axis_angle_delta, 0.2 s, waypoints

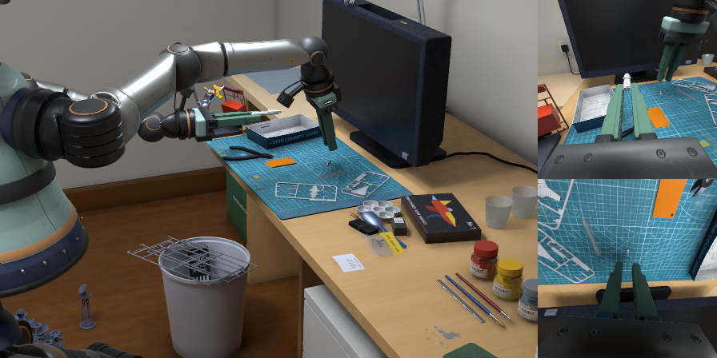R 625 -440 61, 30 -10 -95, 68 72 14, 15. L 613 -264 97, 64 -77 0, -77 -64 0, 11. Camera -1091 -1053 780, 84 37 -41, 41 -91 0

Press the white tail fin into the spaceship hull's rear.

right position: 0.0 0.0 -1.0; rotation: 0.22 0.42 -0.88 0.2
left position: 0.0 0.0 0.0; rotation: -0.60 0.80 0.02 0.4; gripper: 0.0
